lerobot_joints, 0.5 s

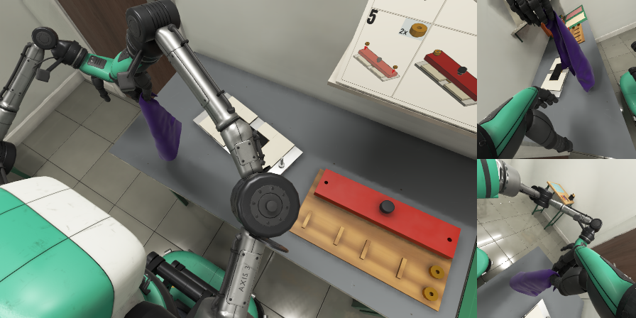R joints 119 -4 -66 61 112 -86 -35, 457 185 310, 5 0 -100, -29 96 -2, 0, tips 16 43 123, 21 55 125, 4 52 125, -12 48 122, -28 51 109. L joints 54 75 -17 94 111 -91 -45, 485 371 168, -5 -6 -100, -46 89 -3, 83, tips 15 3 125, 21 -93 126, 4 -97 126, -13 -96 121, -28 -97 106. Torso joints 151. Base. Camera 250 -245 783, 33 31 -89, 52 -85 -10
{"right_j1.pos": 118.6, "right_j2.pos": -4.0, "right_j3.pos": -66.3, "right_j4.pos": 61.5, "right_j5.pos": 111.7, "right_j6.pos": -85.6, "right_j7.pos": -34.9, "right_grip.pos": 0, "right_thumb_x.pos": 15.6, "right_thumb_y.pos": 43.0, "right_thumb_z.pos": 122.8, "right_index_x.pos": 21.1, "right_index_y.pos": 55.2, "right_index_z.pos": 125.3, "right_middle_x.pos": 4.0, "right_middle_y.pos": 52.2, "right_middle_z.pos": 124.5, "right_ring_x.pos": -12.2, "right_ring_y.pos": 48.5, "right_ring_z.pos": 121.9, "right_little_x.pos": -27.6, "right_little_y.pos": 50.6, "right_little_z.pos": 109.5, "left_j1.pos": 53.7, "left_j2.pos": 74.7, "left_j3.pos": -16.5, "left_j4.pos": 94.0, "left_j5.pos": 111.5, "left_j6.pos": -91.3, "left_j7.pos": -44.7, "left_grip.pos": 86, "left_thumb_x.pos": 15.5, "left_thumb_y.pos": 3.2, "left_thumb_z.pos": 124.9, "left_index_x.pos": 21.2, "left_index_y.pos": -93.1, "left_index_z.pos": 126.5, "left_middle_x.pos": 4.2, "left_middle_y.pos": -96.5, "left_middle_z.pos": 125.5, "left_ring_x.pos": -12.8, "left_ring_y.pos": -95.8, "left_ring_z.pos": 121.2, "left_little_x.pos": -27.5, "left_little_y.pos": -97.3, "left_little_z.pos": 105.9, "t1.pos": 151.3, "forward.pos": 0.0, "left.pos": 0.0, "turn_left.pos": 0.0}

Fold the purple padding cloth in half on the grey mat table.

{"right_j1.pos": 122.4, "right_j2.pos": -2.3, "right_j3.pos": -72.1, "right_j4.pos": 61.7, "right_j5.pos": 122.4, "right_j6.pos": -88.9, "right_j7.pos": -55.5, "right_grip.pos": 0, "right_thumb_x.pos": 17.0, "right_thumb_y.pos": 56.2, "right_thumb_z.pos": 117.6, "right_index_x.pos": 20.2, "right_index_y.pos": 44.7, "right_index_z.pos": 121.2, "right_middle_x.pos": 4.3, "right_middle_y.pos": 48.3, "right_middle_z.pos": 122.6, "right_ring_x.pos": -12.2, "right_ring_y.pos": 49.3, "right_ring_z.pos": 121.9, "right_little_x.pos": -27.4, "right_little_y.pos": 51.3, "right_little_z.pos": 109.5, "left_j1.pos": 49.8, "left_j2.pos": 74.1, "left_j3.pos": -17.9, "left_j4.pos": 98.9, "left_j5.pos": 112.3, "left_j6.pos": -80.7, "left_j7.pos": -23.1, "left_grip.pos": 67, "left_thumb_x.pos": 15.5, "left_thumb_y.pos": -6.1, "left_thumb_z.pos": 124.7, "left_index_x.pos": 21.2, "left_index_y.pos": -87.0, "left_index_z.pos": 125.7, "left_middle_x.pos": 4.2, "left_middle_y.pos": -85.0, "left_middle_z.pos": 125.6, "left_ring_x.pos": -12.8, "left_ring_y.pos": -86.2, "left_ring_z.pos": 121.2, "left_little_x.pos": -27.4, "left_little_y.pos": -88.3, "left_little_z.pos": 108.8, "t1.pos": 152.9, "forward.pos": 0.0, "left.pos": 0.0, "turn_left.pos": 0.0}
